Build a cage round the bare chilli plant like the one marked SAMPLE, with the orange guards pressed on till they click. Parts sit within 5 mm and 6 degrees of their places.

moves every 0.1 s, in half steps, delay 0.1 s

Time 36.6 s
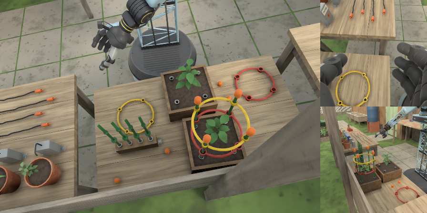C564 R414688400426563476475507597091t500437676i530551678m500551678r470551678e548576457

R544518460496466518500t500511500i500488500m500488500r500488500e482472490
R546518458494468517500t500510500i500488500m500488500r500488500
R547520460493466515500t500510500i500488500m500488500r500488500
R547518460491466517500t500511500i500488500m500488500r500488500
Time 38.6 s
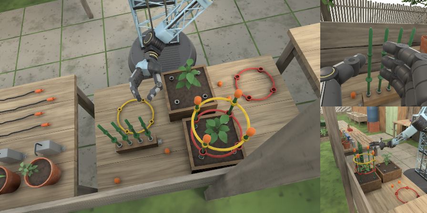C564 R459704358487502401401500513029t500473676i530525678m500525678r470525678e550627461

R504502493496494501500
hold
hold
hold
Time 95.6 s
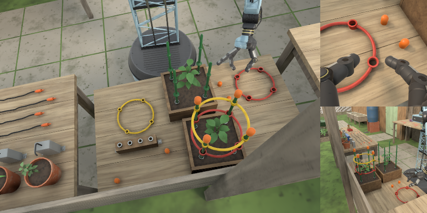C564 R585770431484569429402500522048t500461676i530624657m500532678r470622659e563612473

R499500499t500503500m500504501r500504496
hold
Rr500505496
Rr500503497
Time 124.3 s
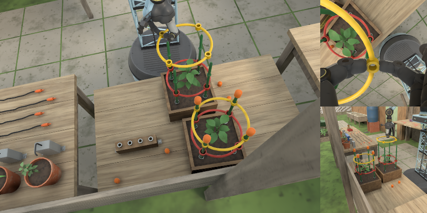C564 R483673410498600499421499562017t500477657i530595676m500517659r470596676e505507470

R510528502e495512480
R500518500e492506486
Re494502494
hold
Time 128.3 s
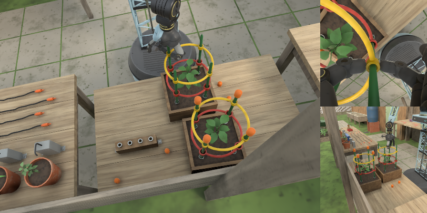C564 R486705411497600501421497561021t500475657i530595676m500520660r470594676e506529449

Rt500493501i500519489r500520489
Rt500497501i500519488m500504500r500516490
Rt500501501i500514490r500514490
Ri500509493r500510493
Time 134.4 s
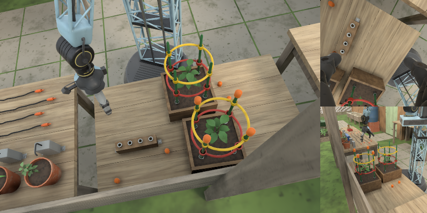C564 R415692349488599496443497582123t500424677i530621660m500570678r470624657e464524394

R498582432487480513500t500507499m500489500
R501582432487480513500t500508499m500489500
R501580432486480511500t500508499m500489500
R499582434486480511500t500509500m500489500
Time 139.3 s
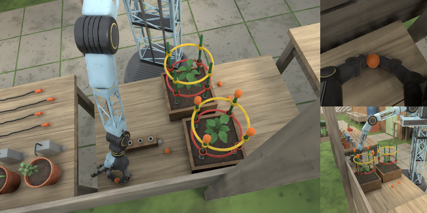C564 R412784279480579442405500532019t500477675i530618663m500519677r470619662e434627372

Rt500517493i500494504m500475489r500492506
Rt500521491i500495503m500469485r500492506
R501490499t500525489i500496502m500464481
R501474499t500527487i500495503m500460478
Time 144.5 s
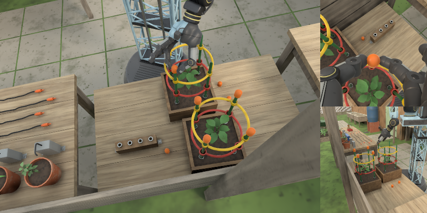C564 R494679375465578449417499556020t500477675i530594676m500520678r470606671e493513415

R500518500
R499516501t500515494i500501500m500477490
R499514501501500499500t500518493m500472487
Rt500521492m500468485
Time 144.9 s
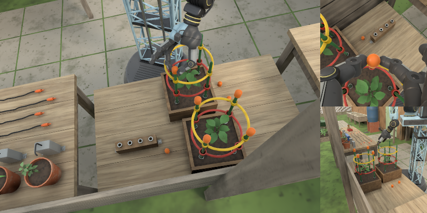C564 R494682375465578449417499556019t500477675i530594676m500519677r470607671e494515413

Rt500524490m500464482
R499512499t500527487m500459477
R499514499t500529486m500456475
R499520499
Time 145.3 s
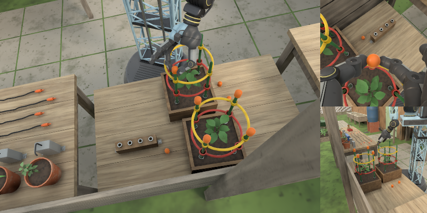C564 R494682375465578449417500556018t500478674i530595676m500519676r470607671e494515413

R497522500
hold
hold
R499514499t500527488m500458477
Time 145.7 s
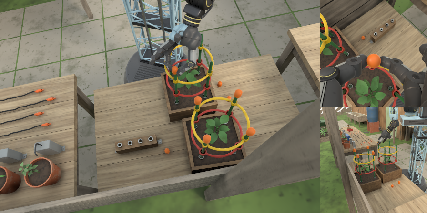C564 R494683375465578448417500556018t500478674i530595676m500519676r470607671e495516413

R499508499t500513495m500478491r500501500
R499502499t500499500m500499500
R497502500m500500501
Rm500501500r500500501
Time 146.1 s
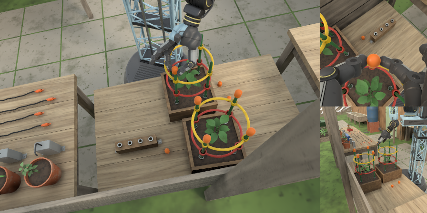C564 R494682375465578449417500556019t500478674i530595676m500520677r470606671e494515413

R500502500t500500499r500498501
Rt500499500m500500499r500499501
Rt500495500i500504498m500504499r500502499
Rt500491501i500516492m500509500r500507496
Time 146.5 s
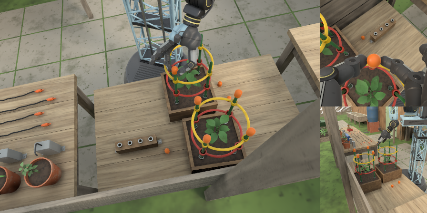C564 R494683375465579449417499556023t500476674i530595676m500522677r470603673e494515413

Rt500491501i500517491m500509501r500511492
Rt500495501i500516490m500505501r500515488
Ri500512491
R500490503t500500501i500511491r500512491
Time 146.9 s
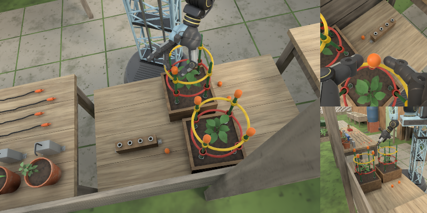C564 R494683375465579449417499556040t500468675i530612667m500530677r470612668e494515413

R501474504i500509493
R504458507
R506446509r500504497
R506448509i500501499
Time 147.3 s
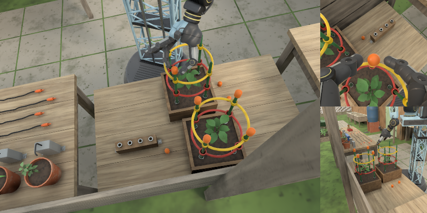C564 R494678376465579449417500556040t500467676i530624658m500531677r470622659e492511416

R503460506
R503476503
hold
hold
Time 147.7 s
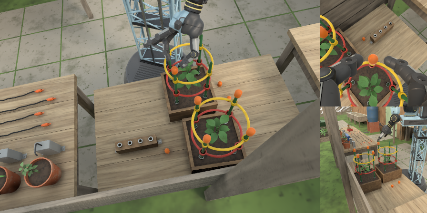C564 R495669377465579449417500556040t500467676i530625657m500531677r470625657e489504423

hold
R499500501499504499500
R499500501489524486500
R500500500478548471500
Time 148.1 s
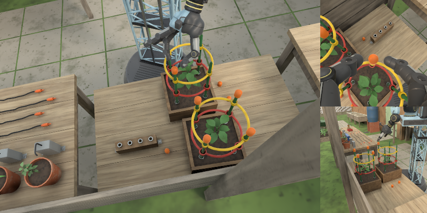C564 R495669377465579449418500557040t500467676i530625657m500531677r470625657e489504423

R499500499472562460500
R499500499471564459500
R499500501469566457500
R499500501469568457500
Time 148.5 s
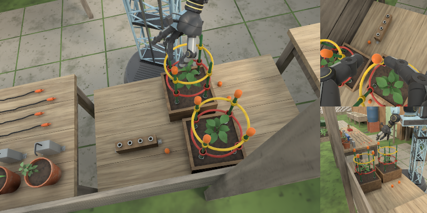C564 R495669377465579449449530581040t500467676i530625657m500531677r470625657e489504423

R500500500469568457500
R499500499471566459500
R499500501471566456500
R499500501471566456500
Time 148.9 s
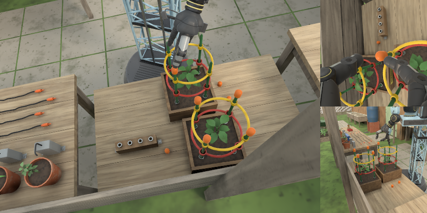C564 R495669377464578449504556583040t500467676i530625657m500531677r470625657e488504422

R500500500469566457500
R500500500471566459500
R500500500469568457500
R499500501469568457500
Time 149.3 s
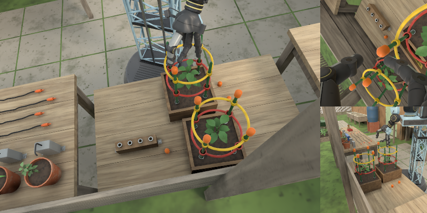C564 R495669377465579449557561555040t500467676i530625657m500531677r470625657e487504421

R499500501469566457500
R500500500472566457500
R500498500472566457500
R499498499471564459500
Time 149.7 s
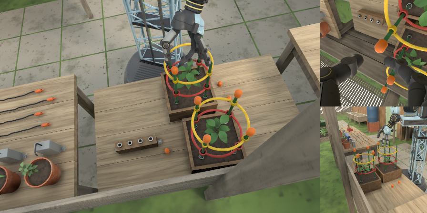C564 R495669377465579450590544506040t500467676i530625657m500531677r470625657e486504421

R499500501471562461500
R499502501474558464500
R501500501478552466500
R511496506486532474500
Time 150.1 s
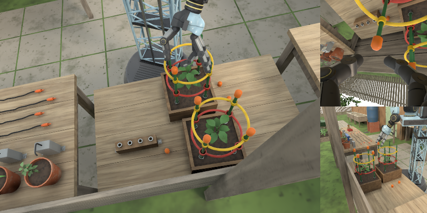C564 R495669377465579450590514458040t500467676i530625657m500531677r470625657e486505420

R525494514499508484500
R549494527509492492500
R570494535514484492500
R590500538517484492500
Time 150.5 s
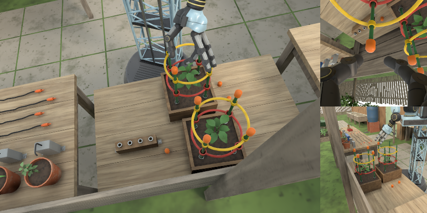C564 R500669380470582451585500448040t500467676i530625657m500531677r470625657e485503422

R600510537517484492500
R604524530514486492500
R604536524510490493500
R602546518507494496500e553554465
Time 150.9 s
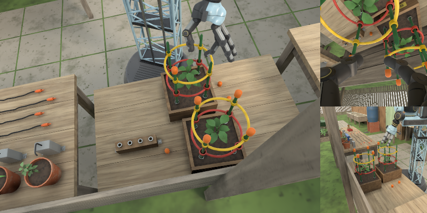C564 R521670388479588458591501458040t500467676i530625657m500531677r470625657e489504423

R600552514504496499500
R596560510503496497500
R593566510503494497500
R585574509503492497500
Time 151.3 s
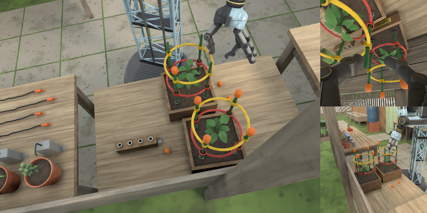C564 R542681391482590461592501461040t500467676i530625657m500531677r470625657e501516416

R578582508501492496500
R564592505501490496500
R552598505503490497500e551590475
R537606503503488497500e544592474
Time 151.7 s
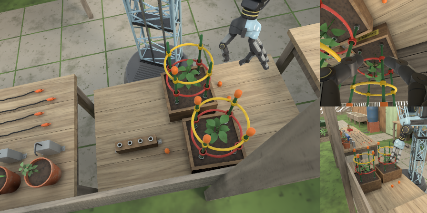C564 R558698393485591461594501466040t500468676i530625657m500531678r470625657e515533412

R525610500504486496500
R516612499504486496500
R507612499503486497500
R503614497503486497500
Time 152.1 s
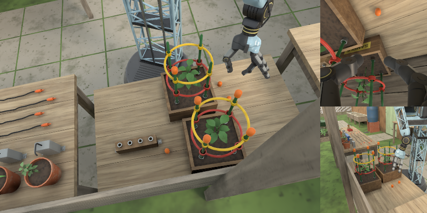C564 R565721393489592463596501474040t500468676i530625657m500531678r470625657e524553407

R504616499503486497500
R503614497503486497500e517600483
R501614499503484497500
R500606497503486497500
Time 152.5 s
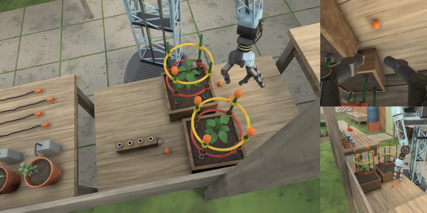C564 R567745393493593465599501483040t500468676i530625657m500531678r470625657e530574404

R500594497503488497500
R501570499503490497500
R501548499
R500526500
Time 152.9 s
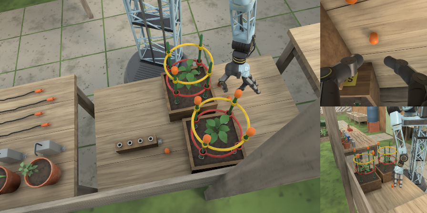C564 R567765393496594466600501491040t500468676i530625657m500531678r470625657e532591403

hold
R497500500500498500500
hold
hold
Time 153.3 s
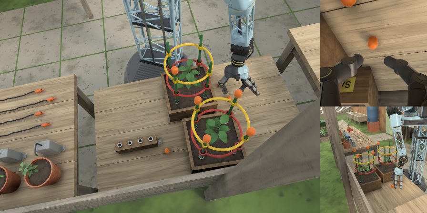C564 R567768393497594466600500493040t500468676i530625657m500531678r470625657e532594403

R499514499
R499528496
R497540494499502499500
R499544490
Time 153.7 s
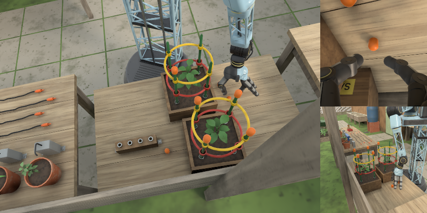C564 R567771392497594467600501493040t500468676i530625657m500531678r470625657e532597403

R497546494
R499542496t500502500
R499536499t500505500m500496501
R499526499t500505500
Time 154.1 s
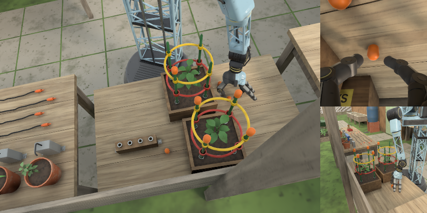C564 R567780391497594466600500492040t500468676i530625657m500531678r470625657e532606404

R501512499t500505500m500496500
Rt500505500m500494500
R499500501t500505500
Rt500505500m500495500
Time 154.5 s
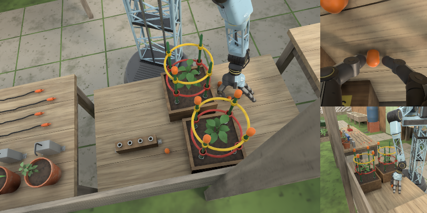C564 R567784390497594466600500492029t500474676i530625657m500526678r470625657e533609404

Rt500505500m500494500
Rt500505498i500499501m500491497r500499501
Rt500516493i500494505m500474488r500496504
Rt500527487i500493506m500459477r500493506
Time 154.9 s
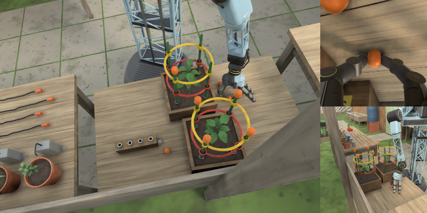C564 R567784390498594466600500492022t500477676i530625657m500522679r470625657e532609404

Rt500530485i500492506m500456474r500491507
Rt500530485i500492506m500456475r500491507
Ri500492506r500494504
Ri500492505r500498502
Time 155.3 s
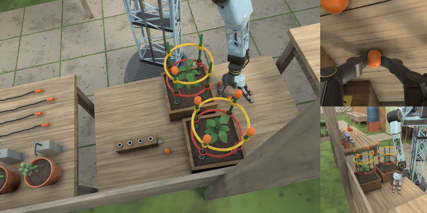C564 R567784390498594466600500492018t500479675i530616664m500520677r470612668e532609404

R500496500i500492505
R500482500i500492505r500501499
R500462500i500492505r500499500
R501442499i500492505r500497502
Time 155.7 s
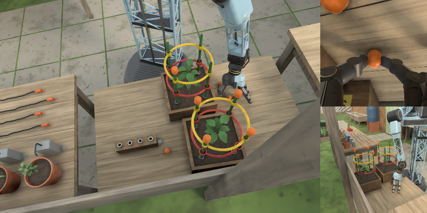C564 R567782390498594466600500492018t500479675i530606671m500520677r470608670e532608404

R499428499i500494503r500495503
R499412496
R497400494
R496390493500498500500i500498501r500498501
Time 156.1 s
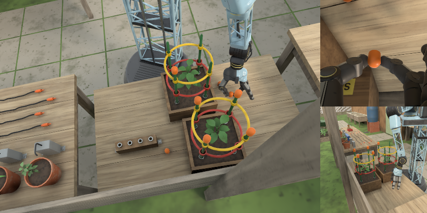C564 R567768390498594466600499493018t500479675i530597675m500520677r470604673e531594402

R494388494
R494386494
R496386493i500499500r500498501
R496386493
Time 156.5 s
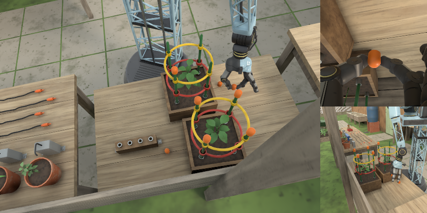C564 R566745389499594466600499494018t500479675i530596676m500520677r470602674e527572402

R496388493
R496388493501500501500
R493386493e456404518
R486386494e449402519
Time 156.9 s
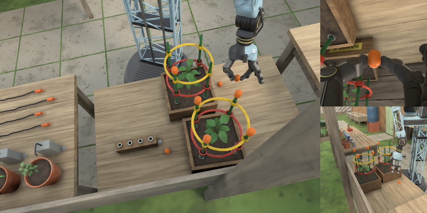C564 R565721388499594466600499494018t500479675i530595676m500520677r470601674e521550405

R479388496e446406522
R469392497e443408525
R459396498e437410528
R449400499e433412532
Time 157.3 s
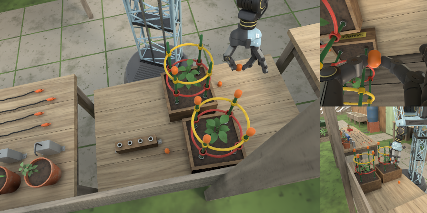C564 R561698387499594466600499494018t500479675i530595676m500520677r470600674e509530410

R439404501e429414533
R432410499e426418536
R428418495e425426537
R424438485e432442530
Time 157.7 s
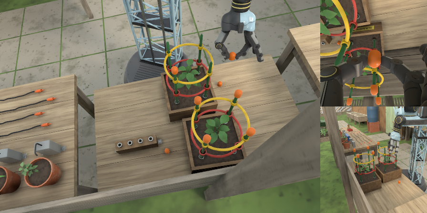C564 R549678387499594466600499495018t500479675i530595676m500520677r470600674e495511417

R424460479500502503500e440460519
R435486477500504503500e460480505
R455506480
R476520487
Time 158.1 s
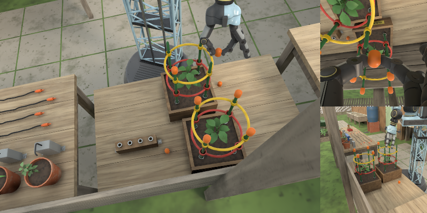C564 R534669383498594465600500493018t500479675i530595676m500520677r470600674e483502422

R489526494
R497518500
hold
hold
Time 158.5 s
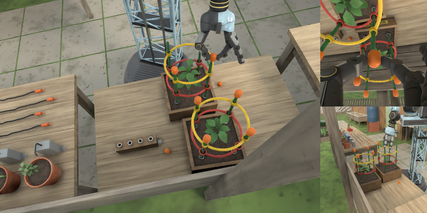C564 R531673381498594466600500493018t500479675i530595676m500520677r470600674e483504419

hold
R497508500
R494516503
R494520503
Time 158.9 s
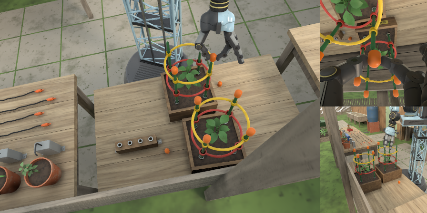C564 R530673382497594466600500493018t500479675i530595676m500520677r470600674e483505419

R497520500
R499520501
R499520501
R500520500
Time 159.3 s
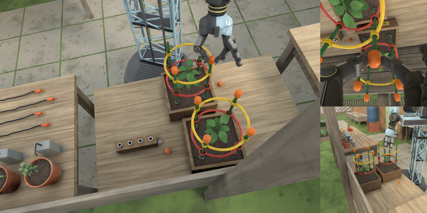C564 R529678382497594466600500493018t500479675i530595676m500520677r470600674e485508417

R500520500
R500520500
R499520501
R499520501501500499500
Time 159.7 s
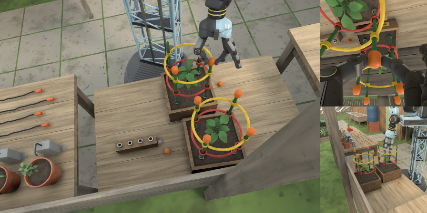C564 R530681382498594465600500493018t500480674i530595676m500520677r470600674e487510415

hold
R499518501
hold
R499516501t500521491m500465483r500499500
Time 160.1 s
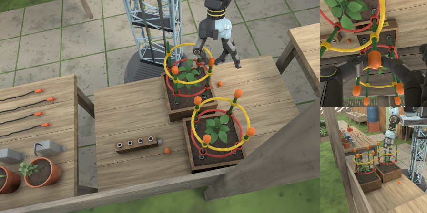C564 R530681382498594465600499493017t500480674i530595676m500521677r470600674e487510414

R500508500t500507497m500487496
R500500500t500499500m500500501r500501500
hold
R499500501m500501500
Rt500500499r500499500
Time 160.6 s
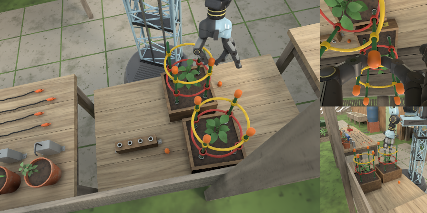C564 R530681382498594466600499493022t500477675i530595676m500522678r470601674e487510415

Rt500498499m500502499
Rt500493500i500510495m500506499r500508495
Rt500490501i500517491m500508500r500515491
Ri500517490m500506501r500518487
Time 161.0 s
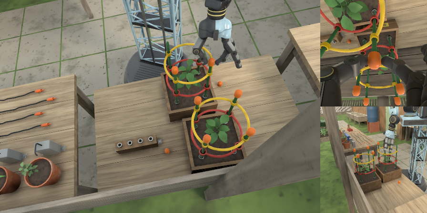C564 R530681382498594466600499493030t500473674i530600674m500526677r470605672e487510415

Rt500496501i500516489r500511491
R499496501i500513490r500505496
R499482501i500510492r500506495
R500464503i500506495
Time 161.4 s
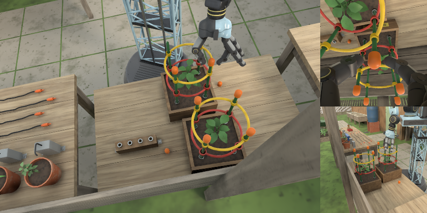C564 R530681382498594466600499493040t500468675i530620661m500531678r470616664e487510415

R500450506499500501500r500505496
R503446511r500508493
R512460521r500505496
R522482534r500504496
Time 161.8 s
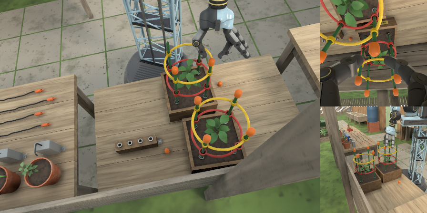C564 R530671384498594465600500493040t500468675i530624657m500531678r470623659e483503421

R539506549500502500500
R556526557499504501500
R567548557499506501500
R572564550499506501500
